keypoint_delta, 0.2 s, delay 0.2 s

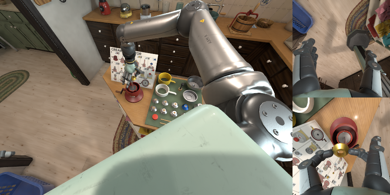R -93 531 505, 1 100 0, -65 0 -76, 35, tips 0 -29 130, 23 84 143, 0 25 131, -23 79 145. L -524 374 -22, 0 100 0, 88 0 48, 126, tips 0 76 145, 23 -74 147, 0 -74 147, -23 -74 147. Base. Head -29 57. Camera 738, 0 84 54, 100 0 0

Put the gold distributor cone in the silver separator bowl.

R485509494488500489508500511t500509496i500505497m500486494r500500500 L501500500500499500500499500 B500500500
